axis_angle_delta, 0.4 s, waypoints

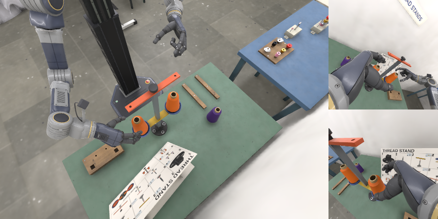R 526 -217 289, -10 72 -69, 99 16 2, 80, tips 15 -1 124, 23 94 126, 6 94 126, -10 40 66, -21 39 60. L 387 69 420, 25 -93 -26, -97 -26 0, 85, tips 16 3 124, 24 -97 126, 6 -97 125, -10 -40 66, -22 -39 60. Base. Camera 767 -222 900, -33 23 -92, 61 79 -1

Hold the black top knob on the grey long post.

right position: 0.5 -3.9 3.8; rotation: 0.72 -0.65 0.25 0.2; gripper: 8.1; thumb: 0.0 -0.1 0.0; index: 0.1 0.1 0.0; middle: 0.0 0.1 0.0; ring: 0.0 0.0 0.0; little: 0.0 0.0 -0.1
left position: 0.0 0.0 0.0; thumb: 0.0 0.0 0.0; index: 0.0 -0.1 0.0; ring: 0.0 0.0 0.0; little: 0.0 0.0 -0.1
base: 0.0 0.0 0.0
